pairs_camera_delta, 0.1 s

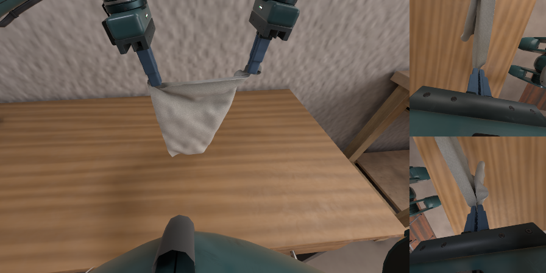R 108 -157 401, -17 71 68, -5 -70 71, 3. L -102 -119 367, 15 69 71, 11 70 -71, 2. Base. Head -7 45. Camera 1295, 0 -71 -70

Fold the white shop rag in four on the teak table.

R: position x=-18 y=-6 z=-18 rotation rx=+0.5 ry=-1.8 rz=-2.5 grip=+2 | L: position x=-27 y=-20 z=-4 rotation rx=+0.0 ry=-0.1 rz=+0.0 grip=+2 | base forward=+0 left=+0 turn_left=+0.0
